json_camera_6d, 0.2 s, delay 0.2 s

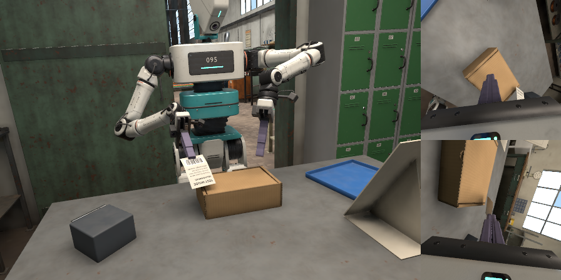R -61 53 893, 27 62 -74, 12 -78 -61, 0. L 164 42 929, -16 98 -12, -27 -17 -95, 0. Base. Camera 460, -6 -96 -28
{"right": {"position": [-0.061, 0.053, 0.893], "rotation": [0.955, -0.080, 0.285, 0.118, -0.781, -0.613], "gripper": 0.000}, "left": {"position": [0.164, 0.042, 0.929], "rotation": [0.949, 0.121, -0.291, -0.270, -0.166, -0.948], "gripper": 0.000}, "base": [0.000, 0.000, 0.000]}

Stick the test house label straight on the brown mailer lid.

{"right": {"position": [0.024, 0.039, 0.925], "rotation": [0.987, -0.045, 0.153, 0.063, -0.772, -0.633], "gripper": 0.000}, "left": {"position": [0.149, 0.057, 0.888], "rotation": [0.919, 0.118, -0.376, -0.350, -0.197, -0.916], "gripper": 0.000}, "base": [0.000, 0.000, 0.000]}
